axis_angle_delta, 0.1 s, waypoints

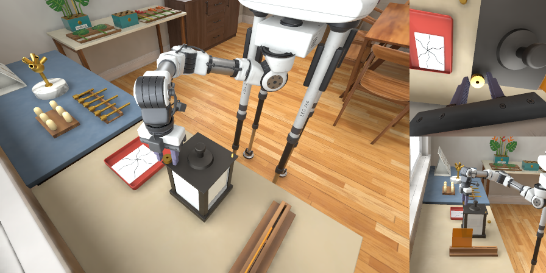R 778 -63 204, 0 0 -100, -34 94 0, 38. Base. Camera 995 247 662, -55 -43 -71, -61 79 -1

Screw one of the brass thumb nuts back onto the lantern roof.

position: 0.0 0.0 0.0; rotation: -0.04 -0.05 1.00 1.3; gripper: 0.0
base: 0.0 0.0 0.0
